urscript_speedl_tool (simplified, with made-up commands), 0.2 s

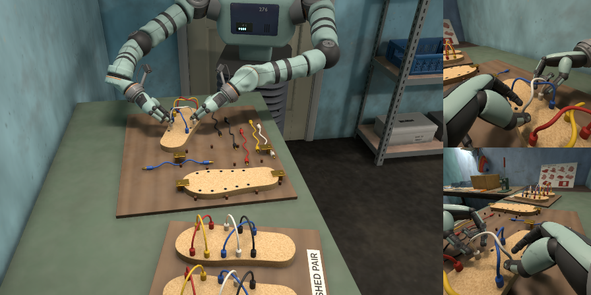R -165 570 1013, 73 67 13, 20 -2 -98, 7, tips 13 26 104, 12 54 106, 5 37 62. L -88 570 1029, -72 67 20, 32 6 94, 7, tips 13 -25 104, 13 -54 105, 5 -37 62. Base. Camera 632, 0 56 83, 100 0 0

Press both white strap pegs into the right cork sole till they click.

right: speedl(in_tool([0.009, -0.002, -0.002, 0.00, 0.00, 0.00]), a=5)
right: rq_move(232)
right: set_thumb([0.003, 0.008, 0.002])
right: set_index([0.004, -0.024, -0.001])
right: set_middle([0.000, 0.000, 0.000])
left: speedl(in_tool([0.002, 0.003, -0.001, 0.00, 0.00, 0.00]), a=5)
left: rq_move(231)
left: set_thumb([0.006, -0.013, -0.002])
left: set_index([-0.001, 0.010, 0.002])
left: set_middle([0.000, 0.000, 0.000])
set_base([0.000, 0.000, 0.00])
